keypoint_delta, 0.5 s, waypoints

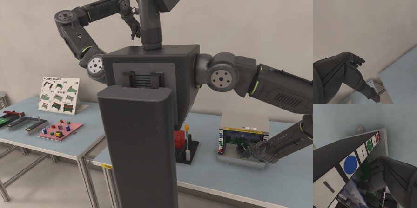R 367 610 842, -19 -9 98, 6 99 11, 15, tips 13 25 104, 18 53 105, 3 53 105, -11 53 102, -23 54 92. L -122 121 1229, 0 100 0, -36 0 -93, 81, tips 13 10 103, 18 -89 104, 3 -89 105, -11 -90 102, -24 -88 86. Base. Camera 1559, -4 40 91, 100 9 0

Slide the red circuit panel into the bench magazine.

R490500475499495500500504501t500500500i500500500m500500500r500501500l500501500 L500500500 B500500500
